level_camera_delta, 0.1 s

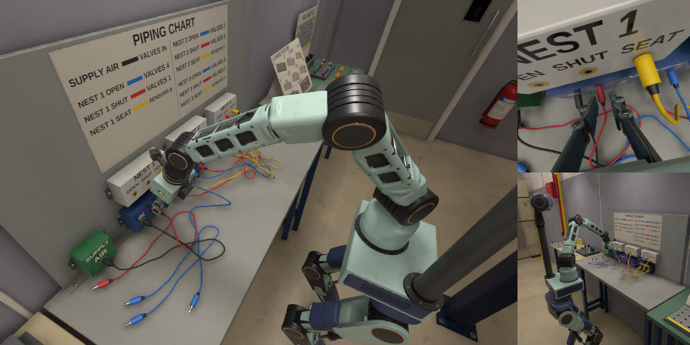R -239 617 505, -38 91 18, 42 -1 91, 24. Base. Camera 696, 5 67 74, 100 -8 0

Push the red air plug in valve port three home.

R516488533500500500500 B500500500
